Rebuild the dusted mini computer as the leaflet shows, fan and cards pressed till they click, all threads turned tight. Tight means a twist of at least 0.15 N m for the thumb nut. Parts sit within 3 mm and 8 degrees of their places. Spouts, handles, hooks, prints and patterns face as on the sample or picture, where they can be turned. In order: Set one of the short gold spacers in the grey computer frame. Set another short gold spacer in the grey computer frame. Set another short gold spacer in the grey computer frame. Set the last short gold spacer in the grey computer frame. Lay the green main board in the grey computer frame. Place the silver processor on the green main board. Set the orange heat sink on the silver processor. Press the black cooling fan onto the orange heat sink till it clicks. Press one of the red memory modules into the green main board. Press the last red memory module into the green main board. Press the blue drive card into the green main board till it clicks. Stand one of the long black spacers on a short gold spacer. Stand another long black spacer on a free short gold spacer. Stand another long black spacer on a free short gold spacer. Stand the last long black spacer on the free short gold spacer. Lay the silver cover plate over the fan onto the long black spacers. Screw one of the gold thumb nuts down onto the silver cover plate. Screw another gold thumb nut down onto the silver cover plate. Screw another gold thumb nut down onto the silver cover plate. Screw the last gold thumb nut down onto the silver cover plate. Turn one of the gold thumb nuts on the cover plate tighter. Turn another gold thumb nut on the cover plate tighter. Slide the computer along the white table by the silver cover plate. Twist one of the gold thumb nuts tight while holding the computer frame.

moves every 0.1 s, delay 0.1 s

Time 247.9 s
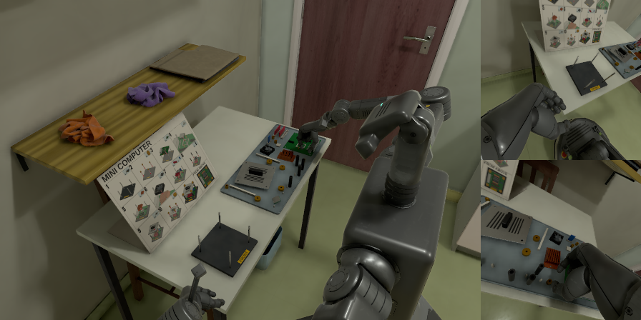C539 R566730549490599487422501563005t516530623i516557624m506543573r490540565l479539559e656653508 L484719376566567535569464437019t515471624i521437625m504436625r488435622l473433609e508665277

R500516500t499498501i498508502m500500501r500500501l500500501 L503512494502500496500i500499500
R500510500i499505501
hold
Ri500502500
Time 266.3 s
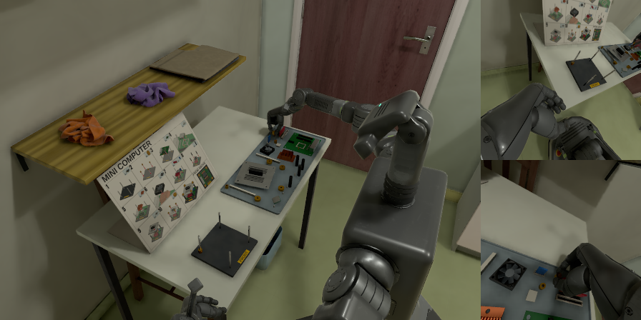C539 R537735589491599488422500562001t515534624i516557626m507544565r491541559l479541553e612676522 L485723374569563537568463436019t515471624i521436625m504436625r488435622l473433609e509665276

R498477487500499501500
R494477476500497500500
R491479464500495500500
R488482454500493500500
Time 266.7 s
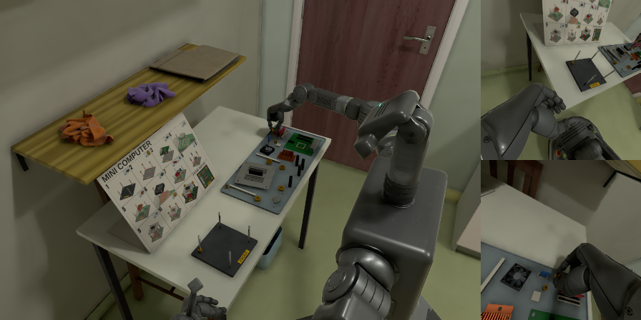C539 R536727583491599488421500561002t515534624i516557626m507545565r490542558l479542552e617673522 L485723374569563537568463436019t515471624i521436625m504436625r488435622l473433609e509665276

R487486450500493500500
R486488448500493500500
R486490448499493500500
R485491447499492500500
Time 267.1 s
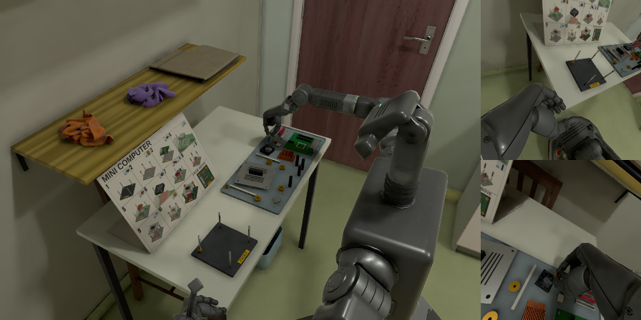C539 R531721563492599488415500553002t515534624i516557626m507545565r490542558l479542552e625670522 L485723374569563537568463436019t515471624i521436625m504436625r488435622l473433609e509665276

R486493448500492500500
R485494447500492500500e501497500
R486494447499493500500e496497501
R486494448499493500500
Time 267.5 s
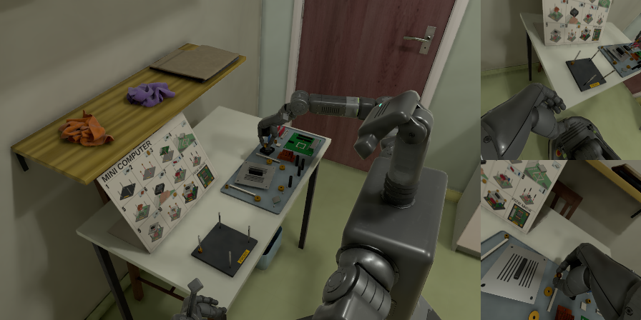C539 R524717537494599487409500542002t515534624i516557626m507545565r490542558l479542552e626668521 L485723374569563537568463436019t515471624i521436625m504436625r488435622l473433609e509664276

R486496448500492500500
R485495448500492500500
R486495447500493500500
R486495447500493500500
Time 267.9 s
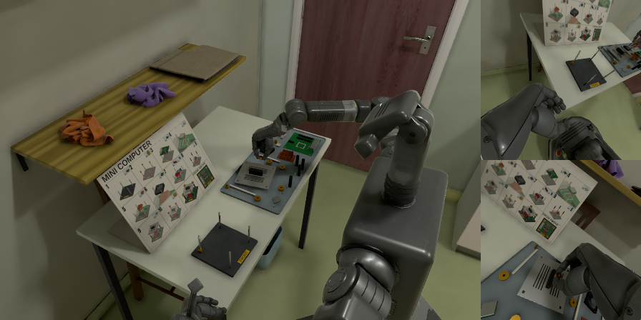C539 R518716515495599486405500531002t515534624i516557626m507545565r490542558l479542552e621670522 L485723374569563537568463436019t515471624i521436625m504436625r488435622l473433609e509665276

R486495449499493500500e475504502
R485495448499492500500
R486495447500492500500
R486495447500493500500
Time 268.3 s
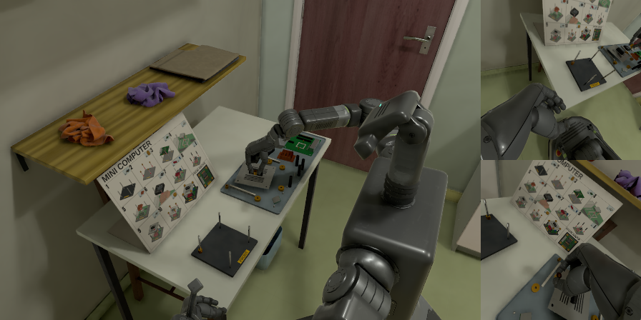C539 R512714495497599486403500522002t515534624i516557626m507545565r490542558l479542552e612672523 L485723374569563537568463436019t515471624i521436625m504436625r488435622l473433609e509665276

R486495448500493500500
R486496449500492500500e460505495
R487496450500493500500e458503492
R487496449500493500500
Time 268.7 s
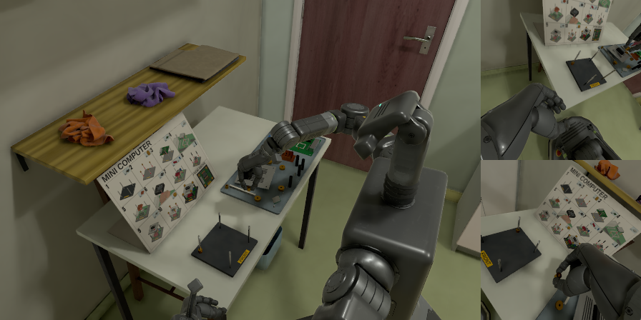C539 R505712470498599486401500510002t515534624i516557626m507545565r490542558l479542552e591676520 L485723374569563537568463436019t515471624i521436625m504436625r488435622l473433609e509665276

R487496450500493500500
R488497450500493500500
R488498451500493500500
R488499453499493500500
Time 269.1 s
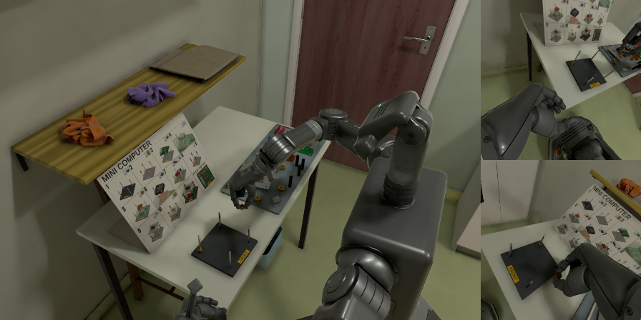C539 R500711448500599486400500500002t515534624i516557626m507545565r490542558l479542552e573678513 L485723374569563537568463436019t515471624i521436625m504436625r488435622l473433609e509665276

R488500453499493500500e461501476
R488501455500494500500e463499475
R489503457500494501500
R491507464500495501500
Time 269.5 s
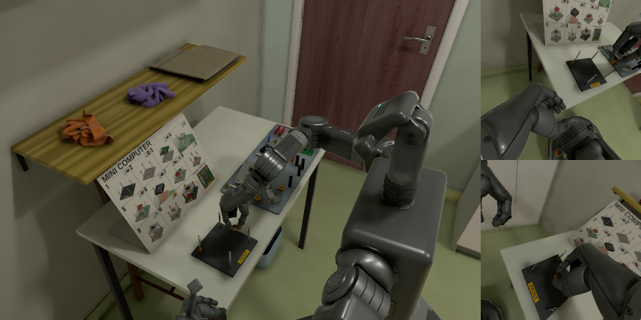C539 R494712427502599486401501490002t515534624i516557626m507545565r490542558l479542552e557679502 L485723374569562537568463436019t515471624i521436625m504436625r488435622l473433609e509665276

R495511476
R498514487500498500500
R500512496
R501508500
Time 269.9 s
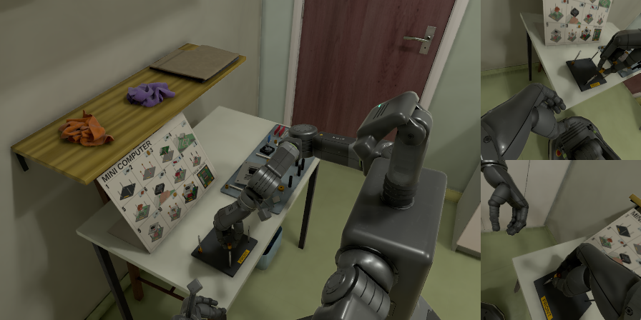C539 R492717418503599487401501485002t515534624i516557626m507545565r490542558l479542552e553682497 L485723374569562537568463436019t515471624i521436625m504436625r488435622l473433609e509665276

hold
hold
R501499500
hold
hold
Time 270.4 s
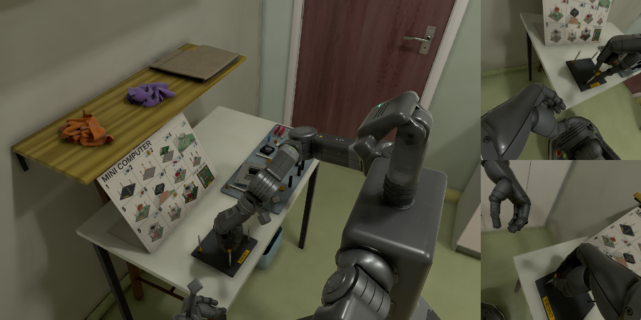C539 R492718418502599486401500485002t515534624i516557626m507545565r490542558l479542552e553683497 L485723374569562537568463436019t515471624i521436625m504436625r488435622l473433609e509665276

hold
R501499501
R501499502
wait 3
R502502500499500501500
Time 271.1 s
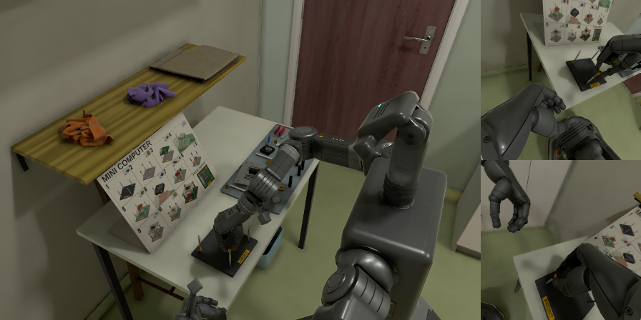C539 R492718418502599486401500485002t515534624i516557626m507545565r490542558l479542552e553683497 L485723374569562537568463436019t515471624i521436625m504436625r488435622l473433609e509665276

R502504500497500501500
R502505501
R501505501
hold
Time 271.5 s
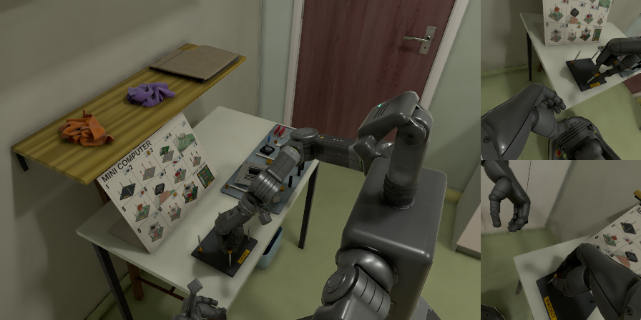C539 R492720418502599484401499485002t515534624i516557626m507545565r490542558l479542552e555685498 L485723374569562537568463436019t515471624i521436625m504436625r488435622l473433609e509665276

R501501500
hold
hold
R501506501
R501515500
